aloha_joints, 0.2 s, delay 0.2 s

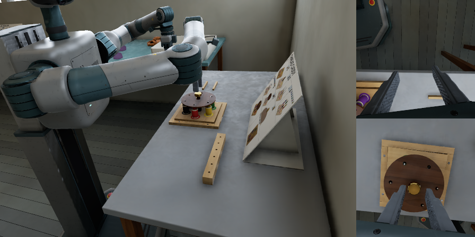R joints 92 -14 -82 81 -90 97 108, 486 235 145, 0 0 -100, -23 -97 0, 42. L joints 123 98 -104 135 -80 107 -143, 324 497 163, 0 0 -100, 3 100 0, 70. Torso joints 627. Base. Camera 579 -788 583, -16 85 -50, 99 13 -10
[2.152, 1.713, -1.808, 2.349, -1.389, 1.863, -2.496, 0.55, 1.607, -0.245, -1.436, 1.407, -1.562, 1.697, 1.882, 0.33, 0.627, 0.000, 0.000, 0.000]

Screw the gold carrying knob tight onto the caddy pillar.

[2.154, 1.711, -1.805, 2.348, -1.386, 1.866, -2.495, 0.55, 1.709, -0.052, -1.426, 1.624, -1.427, 1.698, 1.922, 0.64, 0.626, 0.000, 0.000, 0.000]
